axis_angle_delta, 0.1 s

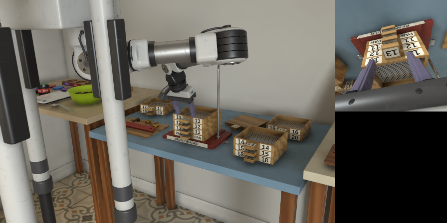R 661 -51 137, 35 -4 -93, 9 100 -1, 60. Base. Camera -428 -625 535, 82 49 -30, 51 -86 -4

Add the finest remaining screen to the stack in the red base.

position: -0.9 -2.8 2.6; rotation: 0.12 0.97 -0.19 2.7
base: 0.0 0.0 0.0
